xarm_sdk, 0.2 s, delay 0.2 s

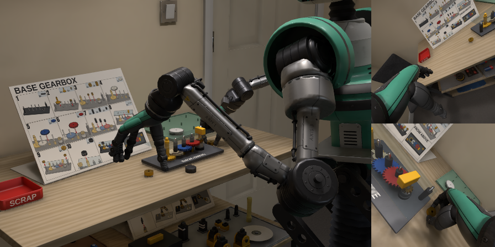R 538 -152 16, 0 1 -100, 99 15 0, 11, tips 15 29 124, 15 65 125, 6 45 63, -10 43 56, -22 42 51. L 315 456 174, 0 0 -100, -100 0 0, 96, tips 15 12 123, 21 -106 124, 4 -106 125, -13 -107 122, -28 -104 102. Base. Camera -413 1284 580, 57 -77 -28, -80 -59 0
right.set_servo_cartesian([537.6, -151.9, 15.8, 179.8, -0.3, 98.9])
right.set_gripper_position(96)
right.move_thumb(15.1, 29.4, 124.2)
right.move_index(15.0, 65.3, 125.0)
right.move_middle(6.4, 45.2, 62.5)
right.move_ring(-10.1, 43.2, 55.5)
right.move_little(-22.1, 42.1, 51.1)
left.set_servo_cartesian([315.0, 455.9, 173.9, 180.0, 0.0, -90.0])
left.set_gripper_position(850)
left.move_thumb(15.0, 12.0, 123.1)
left.move_index(21.1, -105.7, 124.2)
left.move_middle(4.0, -106.2, 125.3)
left.move_ring(-12.6, -106.9, 121.5)
left.move_little(-28.2, -104.4, 102.2)
base.move(0.0, 0.0, 0.0)

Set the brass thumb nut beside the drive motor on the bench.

right.set_servo_cartesian([537.3, -151.9, 15.6, 179.8, -0.3, 98.8])
right.set_gripper_position(177)
right.move_thumb(15.1, 20.6, 124.4)
right.move_index(14.9, 73.2, 125.1)
right.move_middle(6.4, 44.2, 64.5)
right.move_ring(-10.1, 42.2, 56.5)
right.move_little(-22.1, 41.1, 52.1)
left.set_servo_cartesian([315.0, 456.1, 173.8, 180.0, 0.0, -90.0])
base.move(0.2, -0.1, 0.0)
